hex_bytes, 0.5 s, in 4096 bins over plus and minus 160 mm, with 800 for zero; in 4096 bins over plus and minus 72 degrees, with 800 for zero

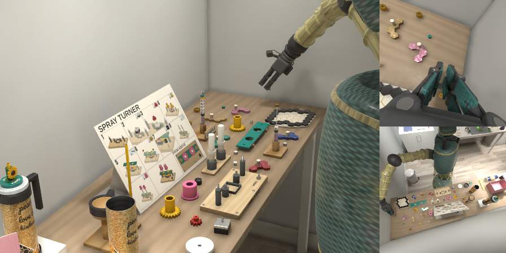R 311 814 2227, -52 82 24, 41 0 91, 11. Base. Camera 926, -1 41 91, 100 3 0

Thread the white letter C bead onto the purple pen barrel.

8EB3D1443800800800FF0800800800
